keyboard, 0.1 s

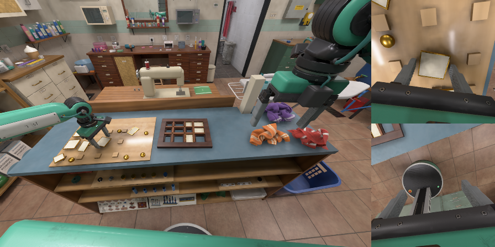R 239 216 234, 0 100 0, 100 0 -6, 110. L -427 501 401, 0 100 0, -21 0 -98, 67. Base. Camera 531, 0 69 72, 100 0 0

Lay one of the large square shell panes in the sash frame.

L> x4
